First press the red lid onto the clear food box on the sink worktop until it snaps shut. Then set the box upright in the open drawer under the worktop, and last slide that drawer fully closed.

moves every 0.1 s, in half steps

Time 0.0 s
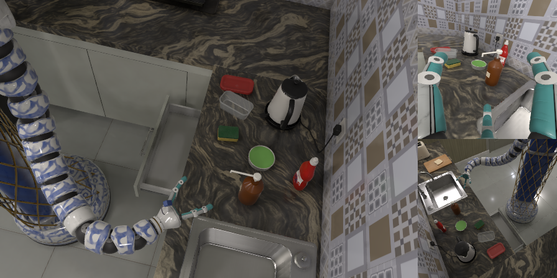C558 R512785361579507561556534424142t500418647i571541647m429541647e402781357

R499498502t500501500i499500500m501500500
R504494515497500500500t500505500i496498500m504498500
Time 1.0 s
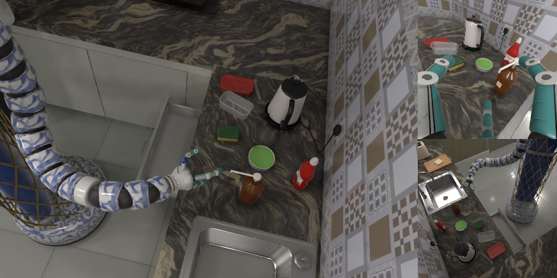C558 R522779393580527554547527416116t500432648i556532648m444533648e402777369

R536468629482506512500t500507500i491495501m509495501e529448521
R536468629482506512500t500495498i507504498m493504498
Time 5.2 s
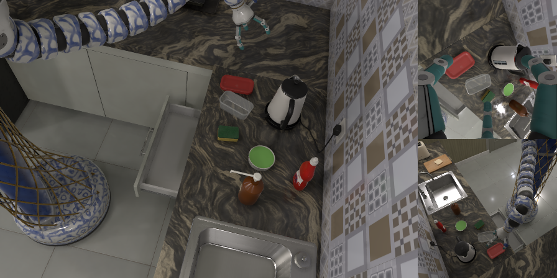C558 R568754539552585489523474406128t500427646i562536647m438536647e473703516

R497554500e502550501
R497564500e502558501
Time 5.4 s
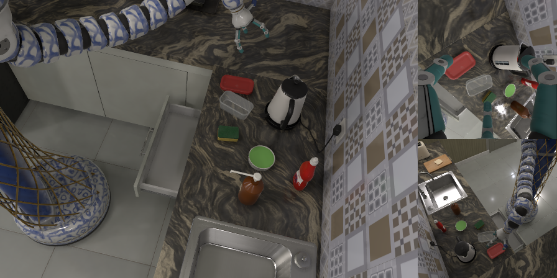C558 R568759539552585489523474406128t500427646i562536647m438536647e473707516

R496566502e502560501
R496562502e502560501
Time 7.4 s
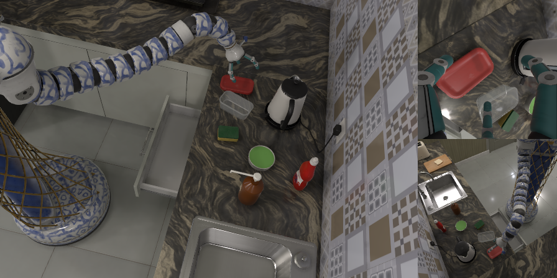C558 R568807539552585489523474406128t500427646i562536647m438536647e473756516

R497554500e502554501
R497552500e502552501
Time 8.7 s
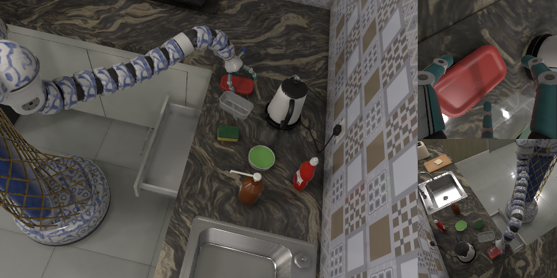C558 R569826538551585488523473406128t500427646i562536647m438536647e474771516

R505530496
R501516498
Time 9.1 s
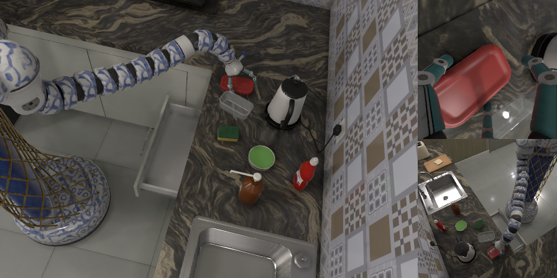C558 R570830538552585489523473406128t500427646i562536647m438536647e474772515

Rt500515500i490494500m510494500
hold
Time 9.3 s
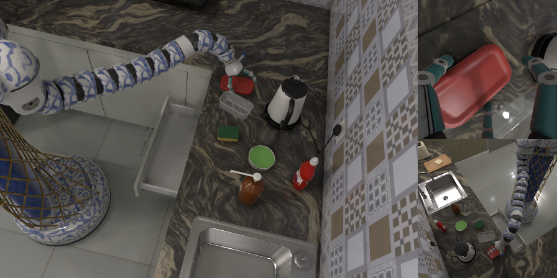C558 R570830538552585489523474406122t500431647i560535647m440535647e474772515

Ri490494500m510494500
Rt500494500i490494500m498500500
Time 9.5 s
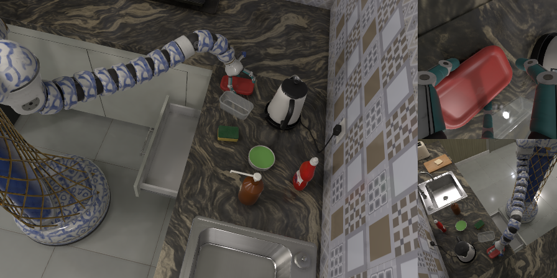C558 R570830538552585489523474406108t500439646i553530647m445534646e474773515

Rt500492500i490494500
Ri490494500
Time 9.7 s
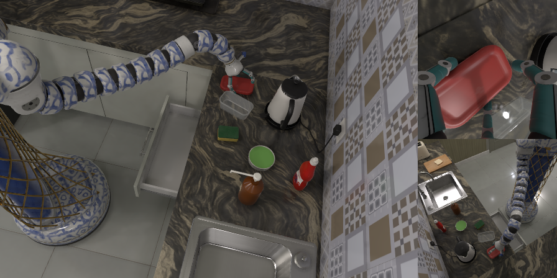C558 R570830538552585489523474406108t500433647i546527647m443533647e474773515

Rt500507501i495497500m510494501
Rt500517501i488493499m520488500
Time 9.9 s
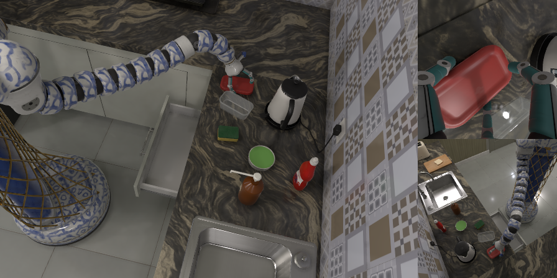C558 R570830538552585489523474406103t500433647i542524647m444532647e474773515

Rt500514500i498499500m507496500
Rt500507500i495497499m503495500
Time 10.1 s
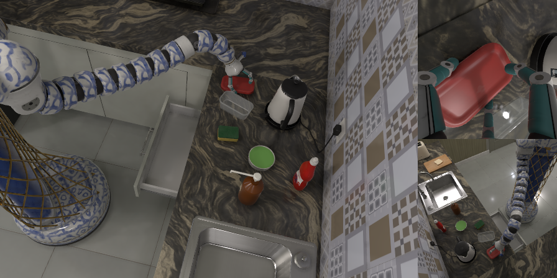C558 R570830538552585489523474406094t500438647i536521646m449534647e474773515

Rt500512500i490494498m510487500
Rt500516499i483490495m521481499
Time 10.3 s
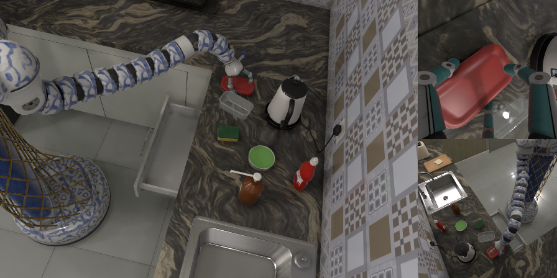C558 R570830538552585489523474406092t500439647i534519646m447534646e474773515

Rt500516500i486492496
Rt500521498i488493496m524478497
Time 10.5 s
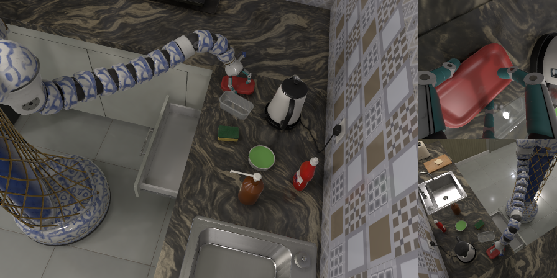C558 R570830538552585489523474406082t500440646i523513643m450535647e474773515

Rt500521499i493496499m521477498
Ri496498500m519476498
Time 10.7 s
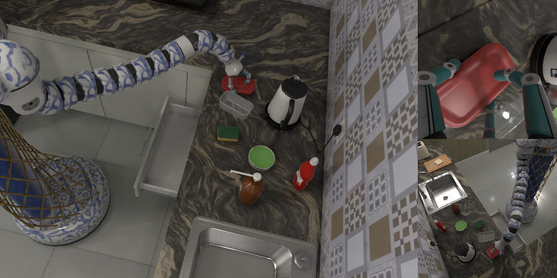C558 R570830538552585489523474406078t500441646i519511641m452536646e474773515

Ri499500500m518474497
hold
R498498499
Rt500521499m517473497
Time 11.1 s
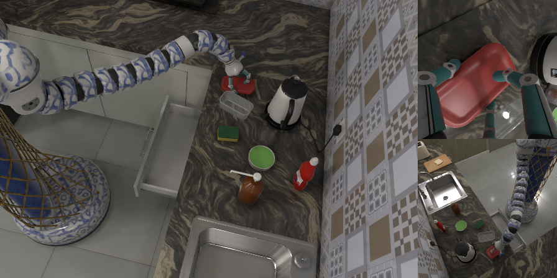C558 R570830538552585489523474406076t500441646i517510641m452536646e474773515

hold
R497496500
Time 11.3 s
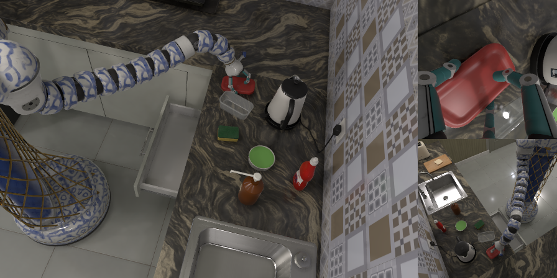C558 R570830538552585489523474406077t500441646i517510641m451536646e474773515

hold
hold
R496478499
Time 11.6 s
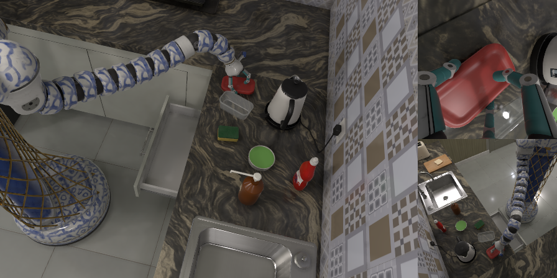C558 R570830538552585489523474406077t500441646i517510641m451536646e474773515

R497458498m518472497
R496432495
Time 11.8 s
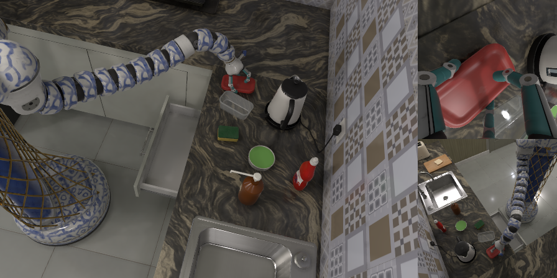C558 R570826538552585489523474406077t500441646i517510641m450535646e474772515

R497416488499502502500
R495412472498508503500
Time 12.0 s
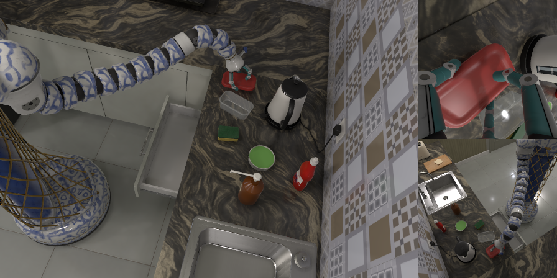C558 R570821537552585489523474406077t500441646i517510641m450535646e474769515

R494420457499514504500
R493444448498518506500
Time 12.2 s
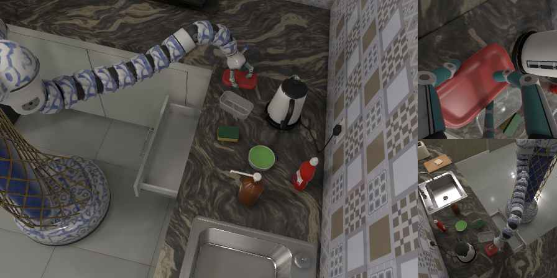C558 R570813532550586486519474405077t500441646i517510641m450535646e475765514

R492468450500518507500
R493484465
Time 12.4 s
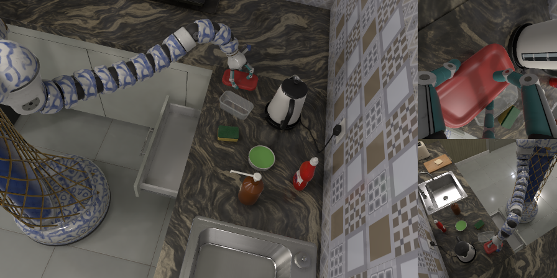C558 R569810529548586485516474405077t500441646i517510641m450535646e476762513

R494494481m518472497
R495498494499504502500
